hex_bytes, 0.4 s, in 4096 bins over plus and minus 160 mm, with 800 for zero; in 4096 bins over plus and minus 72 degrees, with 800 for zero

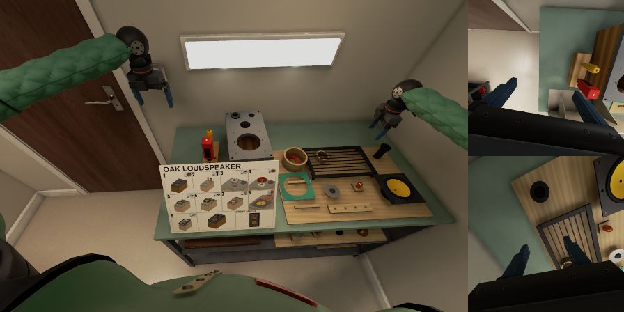R 661 605 636, 0 100 0, -12 0 -99, 68. L -304 427 610, 0 100 0, 99 0 -13, 110. Base. Camera 783, 0 78 63, 100 0 0

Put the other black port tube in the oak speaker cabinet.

C658538AD7FD80282962A8028057FF800800800000800800800
